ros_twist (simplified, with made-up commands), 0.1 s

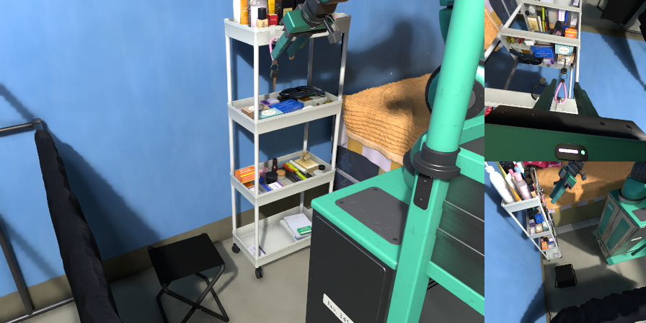R 831 -68 909, 72 -1 -70, 1 100 0, 44. Camera -136 613 1201, 77 -43 -48, -50 -87 -2

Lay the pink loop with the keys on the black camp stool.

twist: {linear: {x: 0.030, y: -0.008, z: -0.030}, angular: {x: 0.00, y: 0.00, z: 0.00}}
gripper: {position: 0.044}
